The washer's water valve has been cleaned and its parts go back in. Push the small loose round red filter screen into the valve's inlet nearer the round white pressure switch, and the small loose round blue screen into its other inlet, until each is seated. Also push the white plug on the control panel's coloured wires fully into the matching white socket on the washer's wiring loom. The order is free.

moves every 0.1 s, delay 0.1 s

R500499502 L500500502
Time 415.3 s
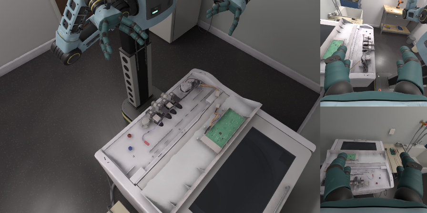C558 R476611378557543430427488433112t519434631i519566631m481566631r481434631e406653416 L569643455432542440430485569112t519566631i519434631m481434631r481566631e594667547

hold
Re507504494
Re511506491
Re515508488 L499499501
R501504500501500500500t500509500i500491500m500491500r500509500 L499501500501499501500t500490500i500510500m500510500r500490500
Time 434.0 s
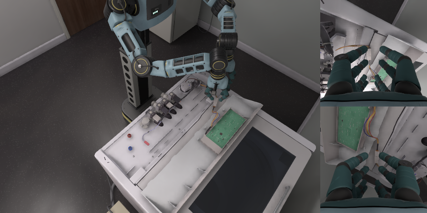C558 R570694392521597493408522531022t519481631i519519631m481519631r481481631e487665408 L581696415514597482592480466025t519520631i519479631m481479631r481521631e582652500

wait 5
R499499502
hold
hold
R499499502
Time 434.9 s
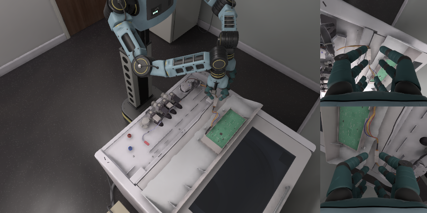C558 R570693392521598494408522531022t519481631i519519631m481519631r481481631e487665408 L581695415514597482592480466025t519520631i519479631m481479631r481521631e582652501

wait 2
Rt500498501i500502501m500502501r500498501
Rt500486504i500514504m500513504r500486504
Rt500470504i500530504m500530504r500470504
Rt500462500i500540500m500540500r500460500
Rt500467496i500535496m500535496r500465496
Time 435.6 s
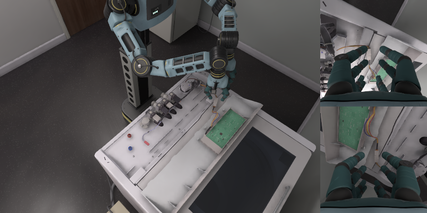C558 R570693392521598494408522531061t519460636i519537635m481537635r481463635e487665408 L581695415514597482592480466025t519520631i519479631m481479631r481521631e582652501

Ri500522496m500522496r500478496
Rm500511497r500489497
hold
hold
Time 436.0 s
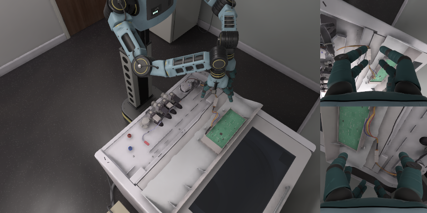C558 R570693392521598494408522531112t519435631i519564632m481564632r481436632e487665408 L581695415514597482592480466025t519520631i519479631m481479631r481521631e582652501

R492499496497497501500t500512500i500489500m500489500r500511500 L501497507496500498500t500512500i500488500m500488500r500512500
R485499490493494502500 L503494513492500496500t500518500i500483500m500483500r500517500
R475500483489490503500t500511500i500490500m500489500r500511500 L505491522487501494500
R469500478487487504500t500510499i500491499m500490499r500510499 L506489527483501492500
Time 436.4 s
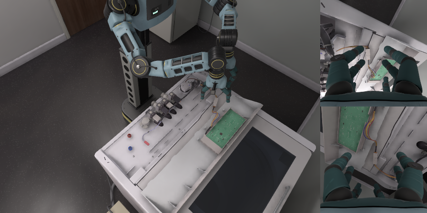C558 R567693390520597490406522527095t519445631i519556632m481556632r481444632e485665407 L582694417517596477591476467049t519533631i519468631m481468631r481532631e584653503

R465500475485485505500t500511497i500490499m500490499r500510499 L507487531480501491500
R463500473484484506500t500511493i500490498m500489496r500511496 L508487533479501491500m500498500r500502500
R461500472484483506500t500516484i500489490m500488488r500512488 L508487533479501490500
R461501471484483506500t500515484i500486485m500483482r500517482 L508487533479501490500i500499500
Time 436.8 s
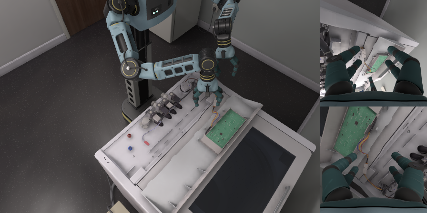C558 R556693381518596477402520507071t519459627i519545630m481544629r481456629e475665402 L585690426525587457588461473059t519538631i519463631m481463631r481537631e593657519

R461500471484483506500t500512487i500485483m500485484r500515484 L507487531480502490500
R461501470483484506500t500509492i500488487m500489488r500511488 L506488529482502491500
R460501471483484506500t500507496i500491491m500491493r500509493 L505490525485501493500
R460501471483484506500t500502498i500492495 L504492520488501494500
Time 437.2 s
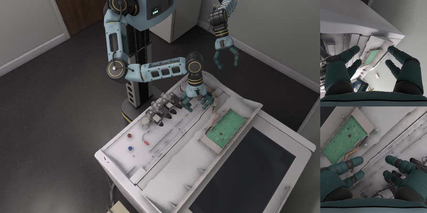C558 R542694370517591462402511483036t519476610i519528612m481526611r481474611e458662398 L588686436533570437582446483060t519538631i519462631m481462631r481538631e598660541

R457502471484483505500t500502499i500498497m500498498r500502498 L503494512492500496500
R453504472485482504500i500498498m500498499r500502499 L501497506
R445507475488481502500t500501500i500501500
R438510479491481500500t500503499i500497499m500495498r500505498
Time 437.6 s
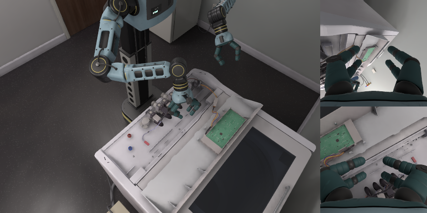C558 R530695362521585451406503465031t519478609i519524609m481523609r481477609e445659397 L589684439536564432580442487060t519538631i519462631m481462631r481538631e598660546

R433512483493480498500t500501500i500498500m500499500r500501500
R432513486495480497500
R432513487495480497500
R433513487496480497500t500499500
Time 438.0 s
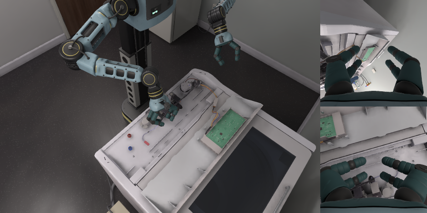C558 R506700355535580451418501443028t519479609i519522609m481521609r481479609e415639404 L589684438536564432580442487060t519538631i519462631m481462631r481538631e598660546

R433514486496480497500
R435514486496481496500
R444516488497485497500
R455518492497488497500
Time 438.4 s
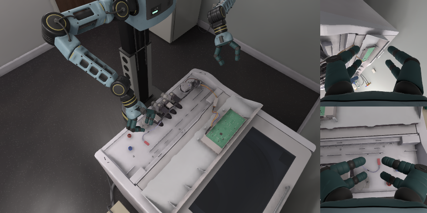C558 R488704352546577456431501428029t519478609i519522609m481522609r481478609e408623411 L589684438536564432580442487060t519538631i519462631m481462631r481538631e598660546

R464520494497492498500e516476493
R473524496498494499500e518487489
R481527499e510504490
R488525501e500517494
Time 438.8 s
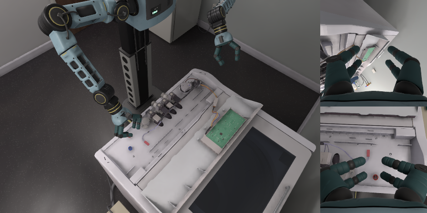C558 R475713349552575459438500421029t519478609i519522609m481522609r481478609e412614410 L589684438536564432580442487060t519538631i519462631m481462631r481538631e598660546

R492520502e496518497
R495514503e495516499
R497509503499500500500e497511499
R500505503e497509500
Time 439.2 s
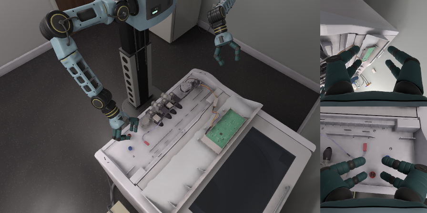C558 R473718349553575459438500421029t519478609i519522609m481522609r481478609e411618409 L589684438536564432580442487060t519538631i519462631m481462631r481538631e598660546

R500503502
R500501502500500500500
hold
hold
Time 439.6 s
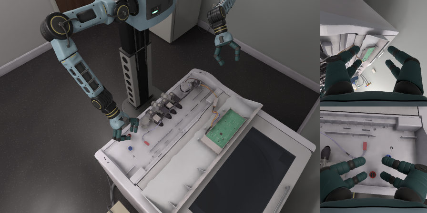C558 R473720350553574459438500421029t519478609i519522609m481522609r481478609e410620409 L589684438536564432580442487060t519538631i519462631m481462631r481538631e598660546

R500499501
hold
hold
hold
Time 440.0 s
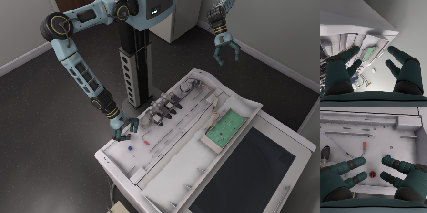C558 R473720349553574459438500421029t519478609i519522609m481522609r481478609e411620409 L589684438536564432580442487060t519538631i519462631m481462631r481538631e598660546

hold
R500508503
R500516504
R501521505
R501518504
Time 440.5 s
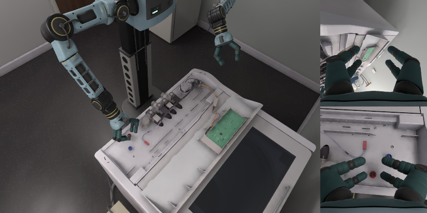C558 R473722350553575459439500421029t519478609i519522609m481522609r481478609e410622409 L589684438536564432580442487060t519538631i519462631m481462631r481538631e598660546

R500512502
R500505502
R500501502
hold
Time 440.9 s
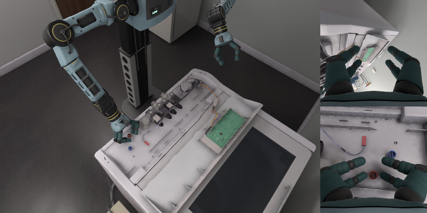C558 R473726350553574459439501421029t519478609i519522609m481521609r481478609e410627408 L589684438536564432580442487060t519538631i519462631m481462631r481538631e598660546

hold
hold
Rr500499500
R500499502
R500495502m500501500
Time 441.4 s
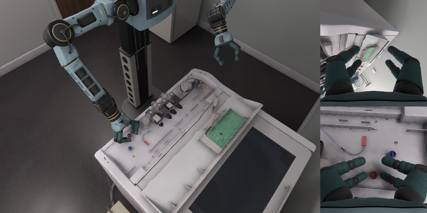C558 R473726350553575459439500421029t519478609i519522609m481522609r481478609e410627408 L589684438536564432580442487060t519538631i519462631m481462631r481538631e598660546

R500492502
R500491502
hold
hold
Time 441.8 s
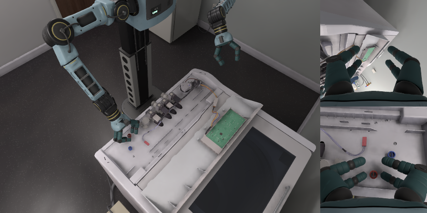C558 R473725350553575459439500421029t519478609i519522609m481522609r481478609e410625408 L589684438536564432580442487060t519538631i519462631m481462631r481538631e598660546

hold
Rm500499500
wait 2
Rt500505500i500495500m500495500r500505500
hold
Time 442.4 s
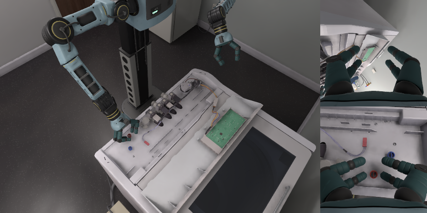C558 R473724350553575459439500421028t519478609i519522609m481522609r481478609e410625409 L589684438536564432580442487060t519538631i519462631m481462631r481538631e598660546

Rt500505500i500495500m500495500r500505500
Rt500505500i500495500m500495500r500505500
Rt500505500i500495500m500495500r500505500
Rt500505500i500495500m500495500r500505500
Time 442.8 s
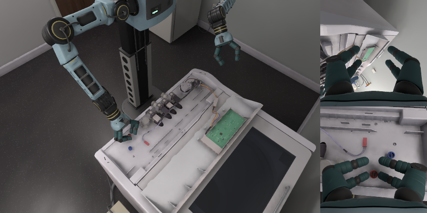C558 R473724350553575459439500421015t519485609i519516609m481516609r481484609e410625409 L589684438536564432580442487060t519538631i519462631m481462631r481538631e598660546

Rt500505500i500495500m500495500r500505500
Rt500505500i500495500m500495500r500505500
Rt500505500i500495500m500495500r500505500
Rt500505500i500495500m500501500r500499500
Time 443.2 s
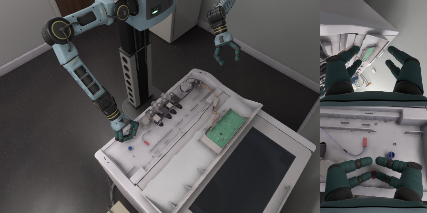C558 R473724350553575459439500421002t519492609i519510609m481511610r481488610e410624409 L589684438536564432580442487060t519538631i519462631m481462631r481538631e598660546

Rt500504500i500495500m500500499r500500499
Rt500500499i500499499m500497498r500503498
Rt500501499i500498498m500495498r500505498
hold
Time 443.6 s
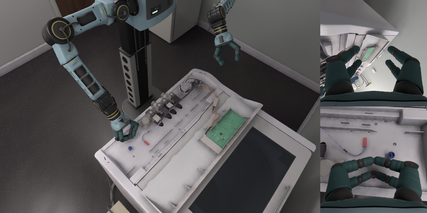C558 R473724350553575459439500421000t519494609i519507610m481511609r481488610e410625409 L589684438536564432580442487060t519538631i519462631m481462631r481538631e598660546

hold
R500488503498501499500t500501499
R501478507497501496500
R501476514493502492500
